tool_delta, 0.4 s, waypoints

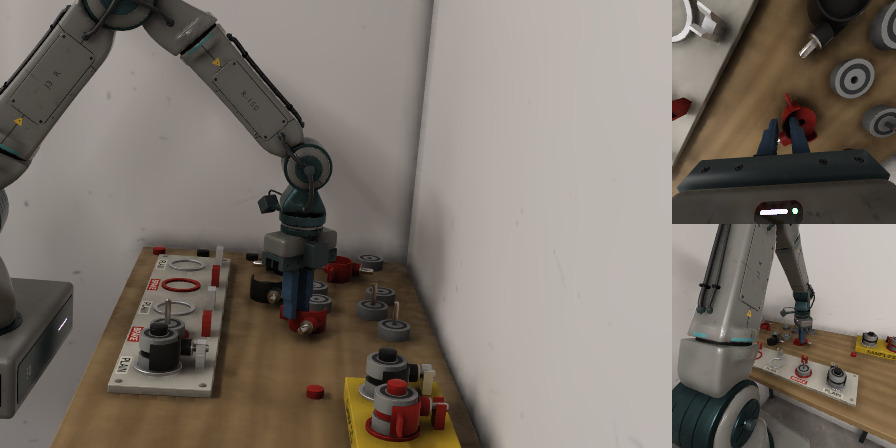R -18 507 1469, 1 100 0, 71 -1 71, 16. Camera 543, 2 24 97, 100 -8 0

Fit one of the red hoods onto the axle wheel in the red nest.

R500500500500500500484
